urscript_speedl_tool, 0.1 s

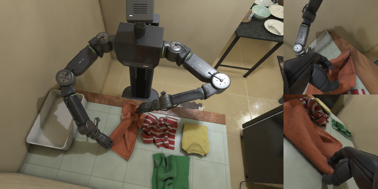R -195 1032 198, 3 100 -1, 86 -3 -51, 28, tips 13 19 104, 18 60 105, 3 60 105, -11 60 102, -23 60 92. L 39 926 374, -8 100 1, 99 8 -8, 32, tips 13 -17 104, 18 -62 105, 3 -62 105, -10 -62 102, -24 -63 92. Base. Camera 1909, 2 89 46, 100 -2 0

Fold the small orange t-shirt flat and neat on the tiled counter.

speedl(in_tool([-0.005, 0.019, 0.000, 0.00, 0.00, 0.00]), a=5) # right
rq_move(190) # right
set_thumb([0.000, 0.000, 0.000]) # right
set_index([0.000, -0.015, 0.001]) # right
set_middle([0.000, -0.014, 0.000]) # right
set_ring([0.000, -0.012, 0.000]) # right
set_little([0.000, -0.014, 0.000]) # right
speedl(in_tool([0.000, 0.000, 0.000, 0.00, 0.00, 0.00]), a=5) # left
rq_move(152) # left
set_thumb([0.000, 0.000, 0.000]) # left
set_index([0.000, 0.000, 0.000]) # left
set_middle([0.000, 0.000, 0.000]) # left
set_ring([0.000, 0.000, 0.000]) # left
set_little([0.000, 0.000, 0.000]) # left
set_base([0.000, 0.000, 0.00])
